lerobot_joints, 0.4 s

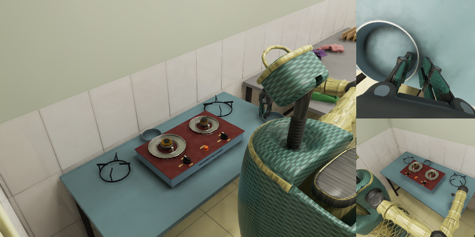R joints 97 82 73 97 -90 -80 -86, 640 -656 30, 0 0 -100, 99 17 0, 28. Torso joints 601. Base. Camera -328 695 1080, 68 -47 -56, -60 -80 -6
{"j1.pos": 96.6, "j2.pos": 82.5, "j3.pos": 73.1, "j4.pos": 96.5, "j5.pos": -90.2, "j6.pos": -79.6, "j7.pos": -85.7, "grip.pos": 25, "t1.pos": 601.1, "forward.pos": 0.0, "left.pos": 0.0, "turn_left.pos": 0.0}

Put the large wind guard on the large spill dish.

{"j1.pos": 96.8, "j2.pos": 82.6, "j3.pos": 73.1, "j4.pos": 97.2, "j5.pos": -90.8, "j6.pos": -79.6, "j7.pos": -85.1, "grip.pos": 0, "t1.pos": 601.1, "forward.pos": 0.0, "left.pos": 0.0, "turn_left.pos": 0.0}
